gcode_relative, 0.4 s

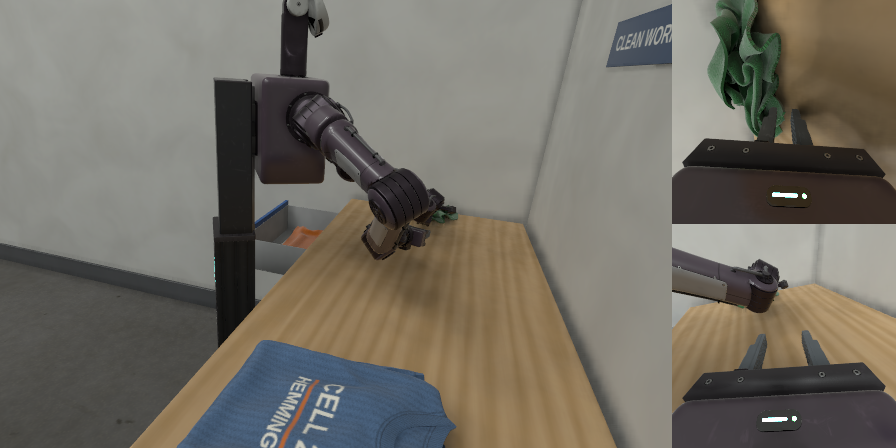R 439 -108 915, 75 63 -21, 64 -77 0, 50. L 642 228 826, 27 74 -62, -38 -51 -77, 20. Base. Camera -171 -1153 1372, 29 89 -36, 96 -29 7

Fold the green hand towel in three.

T2 G91 G1 X3.3 Y8.3 Z-1.0
